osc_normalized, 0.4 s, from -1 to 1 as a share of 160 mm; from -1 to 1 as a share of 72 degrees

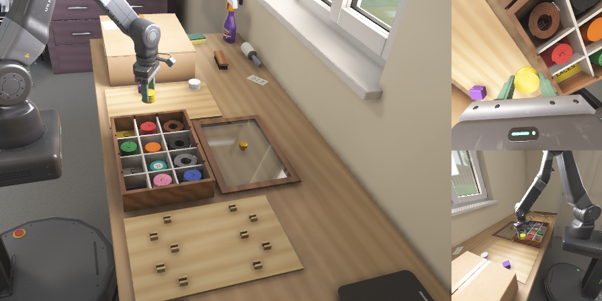R 467 162 123, 0 0 -100, -51 -86 0, 49. Base. Camera 290 -1059 853, 29 73 -62, 95 -31 8

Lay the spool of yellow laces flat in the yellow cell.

[-0.429, -0.438, -0.014, 0.000, 0.000, 0.000, 0.20, 0.000, 0.000, 0.000]
